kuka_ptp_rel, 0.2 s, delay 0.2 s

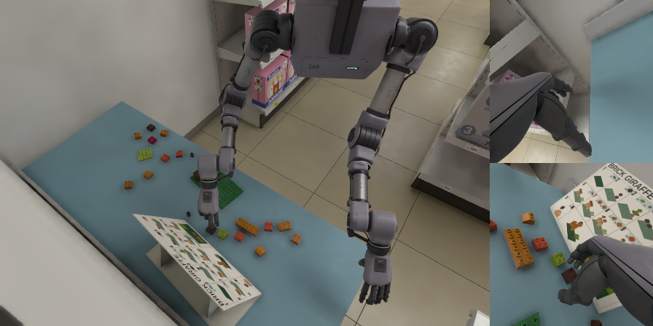R joints -13 23 102 24 -50 -1, 419 -382 62, 2 1 -100, 100 9 2, 53, tips 15 12 124, 24 80 125, 5 81 125, -11 40 66, -27 38 59. L joints 24 -15 66 -18 -54 8, 621 139 103, 0 0 -100, -100 0 0, 96, tips 15 12 123, 26 -105 124, 5 -106 125, -16 -106 122, -40 -102 103. Torso joints 548. Base. Camera 963 -163 1121, -61 -10 -79, -12 99 -4

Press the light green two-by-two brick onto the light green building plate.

R: PTP_REL {A1 3.64, A2 -5.32, A3 -3.85, A4 -11.77, A5 -2.08, A6 11.46}
R: GRIP(53.1)
L: PTP_REL {A1 -0.04, A2 -0.05, A3 0.01, A4 -0.04, A5 0.01, A6 0.02}
